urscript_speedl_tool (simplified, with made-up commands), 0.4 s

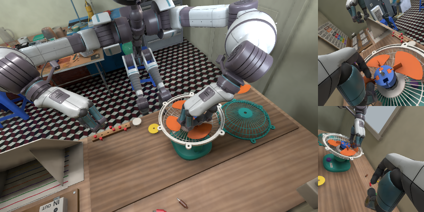R -260 394 295, 16 98 -7, 89 -17 -42, 4, tips 25 41 133, 27 76 135, 9 54 93. L 69 466 324, -5 100 -5, 93 7 36, 5, tips 24 -39 133, 26 -76 135, 9 -54 90. Base. Camera 1454, -10 73 67, 99 13 0

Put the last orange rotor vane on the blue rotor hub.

right: speedl(in_tool([0.000, 0.000, 0.000, 0.00, 0.00, 0.00]), a=5)
right: rq_move(247)
right: set_thumb([0.000, 0.000, 0.000])
right: set_index([0.000, 0.000, 0.000])
right: set_middle([0.000, 0.000, 0.000])
left: speedl(in_tool([-0.003, -0.007, -0.081, 0.00, 0.00, 0.00]), a=5)
left: rq_move(246)
left: set_thumb([0.001, -0.003, 0.000])
left: set_index([0.000, 0.000, 0.000])
left: set_middle([-0.002, 0.002, 0.003])
set_base([0.000, 0.000, 0.000])
